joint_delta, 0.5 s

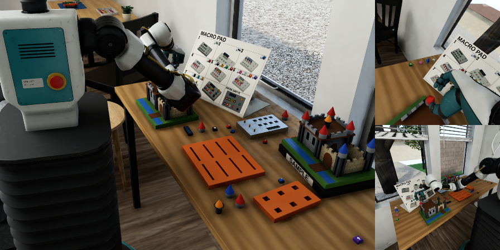R joints 10 46 117 17 -92 65, 472 -473 156, 13 7 -99, 63 -77 3, 37, tips 15 21 124, 24 73 125, 7 73 125, -10 40 65, -21 40 58. Torso joints 326. Base. Camera -1001 -171 728, 84 -22 -50, -25 -97 0

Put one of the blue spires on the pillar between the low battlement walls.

R731369273322388379499t500499500i500500500m500500500r500500500l500500500 B500500500
